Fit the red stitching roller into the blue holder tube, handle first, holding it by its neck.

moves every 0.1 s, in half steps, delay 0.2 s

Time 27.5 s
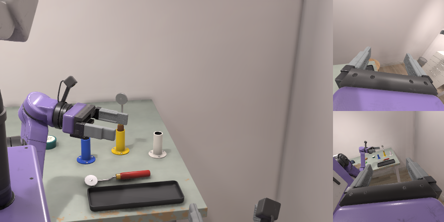C524 R528624434488507599599505512094e502617302 L478646553597507478479494402094e422700505

hold
R500494500 L500494500
R500480500e500482500 L500480500e500482500
R500462500e500462500 L500462500e501464502
R500444500e500446500 L500444500e502448503
R499436498e498440501 L499434498e502442506
R500436500e500442500 L500436500e502442506
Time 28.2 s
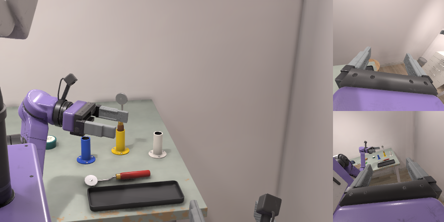C524 R528621434488507599599505512094e502615302 L478643554597507478479494402094e423698505

R500444500e500446500 L500444500e500444500
R500462500e502454499 L500462500e496452491
hold
hold
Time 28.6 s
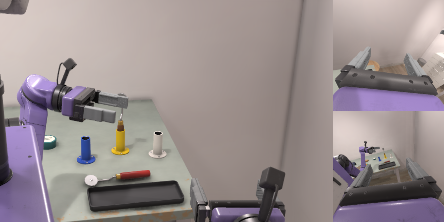C524 R528611434488507599599505512094e502606302 L478633553597507478479494402094e423689506

R500498500
hold
hold
L501502509500498507460
L504506519499496516460
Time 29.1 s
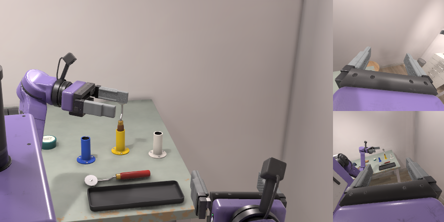C524 R528609434488507599599505512094e502602302 L478631553597507478479494402094e422685505

L505514534498492528460
L506522545500490537477
L507530554500488544500
L507534557500488547500
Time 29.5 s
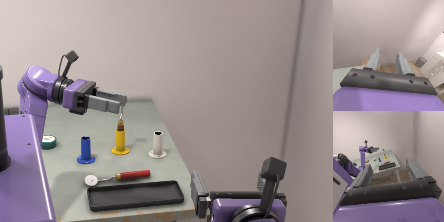C524 R528609434488507599599505512094e502602302 L478631556597513480481492402046e420684508

L505540555498488548500
L504544554498488548500
L503548552500486547500
L503552552500486547500
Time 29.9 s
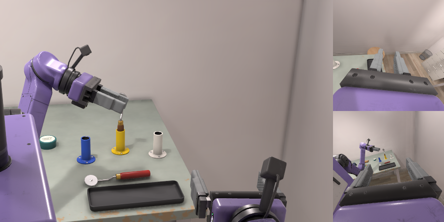C524 R528609434488507599599505512094e502602302 L479637564592537485489488401032e412678517

L502556550500486547500
L501558549500488547500
L498562546501488549500
L499564543501488549500
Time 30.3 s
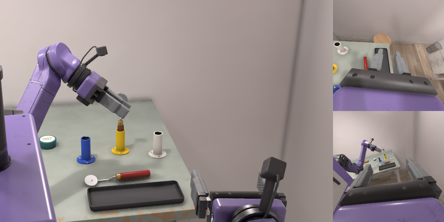C524 R528609434488507599599505512094e502602302 L480645573580559491499486401032e406670525

L499568540501486549500
L498570538500486547500
L496572535500486547500
L493574532500488547500
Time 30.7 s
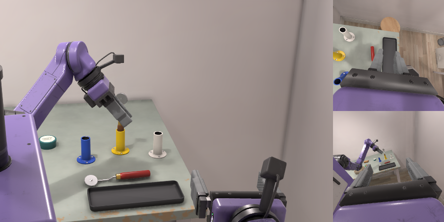C524 R528609434488507599599505512094e502602302 L480655580562578495509487401032e402662531

L493576527500488547500
L492576523500488547500
L491578519500488547500
L490576517500488547500
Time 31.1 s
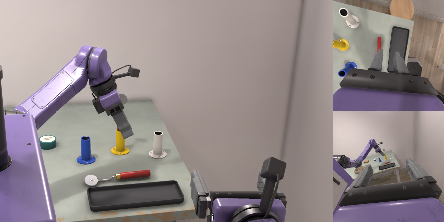C524 R528609434488507599599505512094e502602302 L479667585540592498519490402032e401655536

L488572514500488544500e510432537
L488562511501490539500e497390544
L491550504500492530500e495382541
L496534501500494520500e502406530
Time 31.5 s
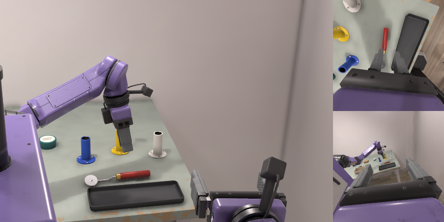C524 R528609434488507599599505512094e502602302 L478679588515599499527495404032e404647542

L500520497e507446517
L502508499501498504500e505478506
hold
hold
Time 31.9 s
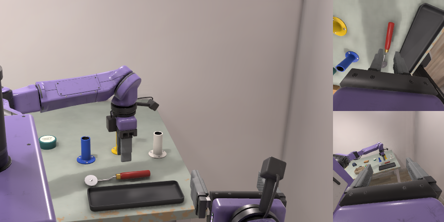C524 R528609434488507599599505512094e502602302 L477686589501600500532500405032e403632547

hold
hold
L502500499
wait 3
L483516497
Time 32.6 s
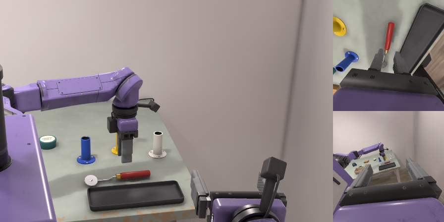C524 R528609434488507599599505512094e502602302 L477686588500600500532500405032e404631547

L468534493e473514487
L453556490e462518481
L449568488e459520478
L456570490e469522481
L470564492
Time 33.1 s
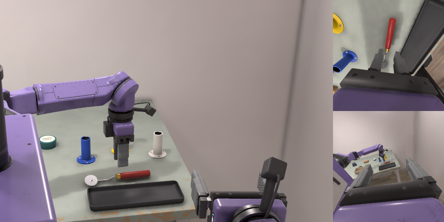C524 R528609434488507599599505512094e502602302 L474691588500600500532500405032e401633546

L482548496
L490534497
L496518498
L499510498
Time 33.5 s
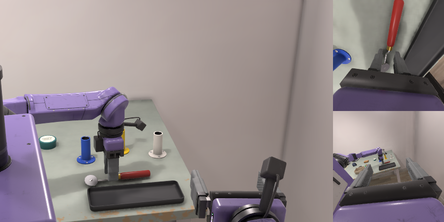C524 R528609434488507599599505512094e502602302 L468701586500600500532500405032e396636543

hold
hold
hold
L500500500500500500468
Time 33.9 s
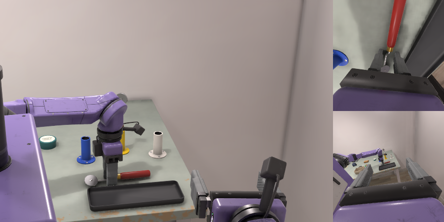C524 R528609434488507599599505512094e502602302 L467703586500600500532500405032e396637543

hold
hold
hold
L500494500
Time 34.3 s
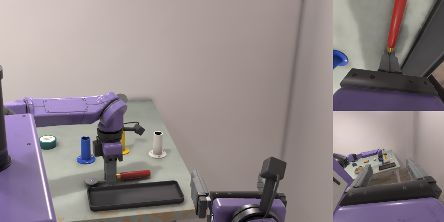C524 R528609434488507599599505512094e502602302 L467703586500600500532500405005e396637543

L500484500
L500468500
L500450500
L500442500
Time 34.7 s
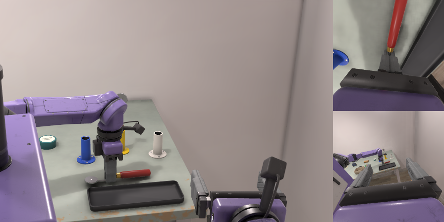C524 R528609434488507599599505512094e502602302 L467702586500600500532500405005e396637543

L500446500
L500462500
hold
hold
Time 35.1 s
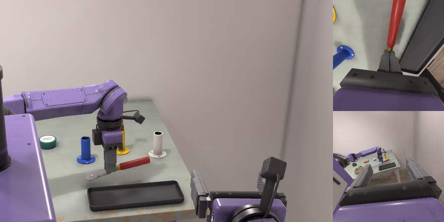C524 R528609434488507599599505512094e502602302 L467694586500600500532500405007e395636543

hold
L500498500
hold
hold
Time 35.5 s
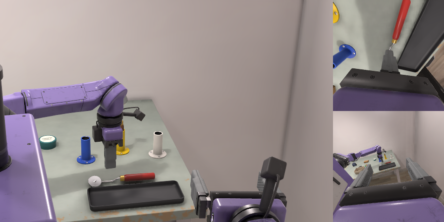C524 R528609434488507599599505512094e502602302 L467692586500600500532500405000e395635543

L500500500500500500532
hold
hold
hold
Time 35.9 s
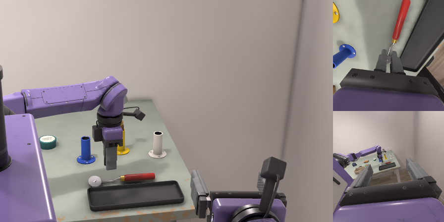C524 R528609434488507599599505512094e502602302 L467692586500600500532500405030e395635543

L502504499
L510520493500504500500
L516538488500508500500
L516552488500510500500
L511554492500510500500
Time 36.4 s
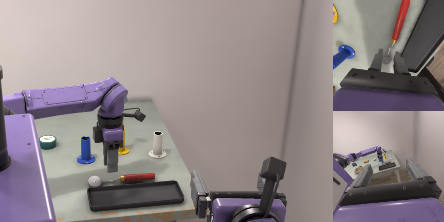C524 R528609434488507599599505512094e502602302 L468694586500600500531500405032e395635543

L506544495
L502532499
L502518499500502500500
hold
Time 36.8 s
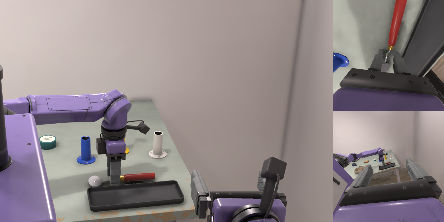C524 R528609434488507599599505512094e502602302 L470702584500600500526500404032e397636544

hold
hold
L500500500500500500468
hold
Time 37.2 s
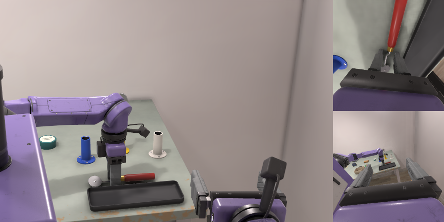C524 R528609434488507599599505512094e502602302 L470703584499600500526500403032e398636544

hold
hold
hold
L500492500
L500482500
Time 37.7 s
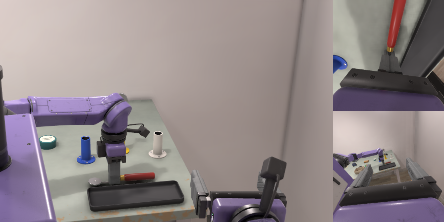C524 R528609434488507599599505512094e502602302 L470703584500600500526500403005e398636544

L500464500
L500448500
L500444500
L500448500500500500500
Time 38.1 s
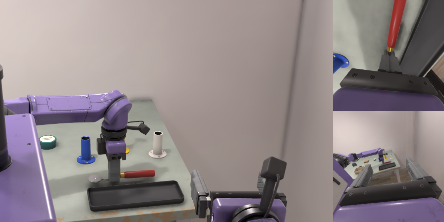C524 R528609434488507599599505512094e502602302 L470700585500600500526500403005e397636544

L500464500
hold
L500490500
hold
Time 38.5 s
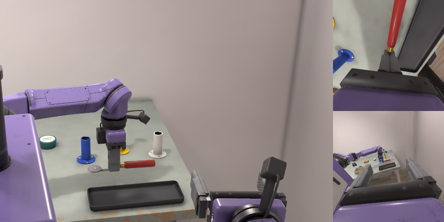C524 R528609434488507599599505512094e502602302 L470693585500600500526500403005e397634544

hold
hold
L497492502506508505500
L493484507511514512500
L488472514517524520500
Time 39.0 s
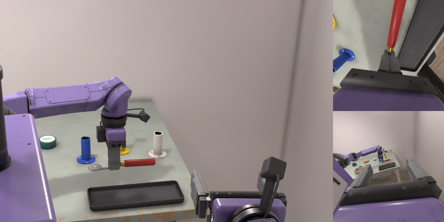C524 R528609434488507599599505512094e502602302 L470692585500600500526500403005e397634544

L483464517522528526500
L481460521524534530500
L482458523527534530500
L480458524527534530500
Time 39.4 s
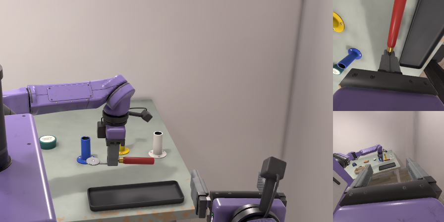C524 R528609434488507599599505512094e502602302 L468689586492599508515509402005e397631545

L480458524527534530500
L479458525528534532500e501492502
L478458528528536532500
L478458528528536532500e495508496
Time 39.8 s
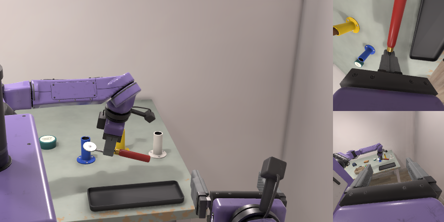C524 R528609434488507599599505512094e502602302 L465682590479595525494524403005e398627546

L478460528525534531500e492506496
L480460530525534531500e491512494
L480460530527534530500e487510492
L480460530528534532500e483512490
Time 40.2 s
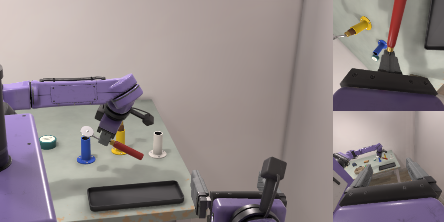C524 R528609434488507599599505512094e502602302 L462676595471585544470535411005e398628546

L478458531528534532500e481518487
L478460531528534532500e475522483
L481460531527534530500e473526480
L481462531527536530500e468524476
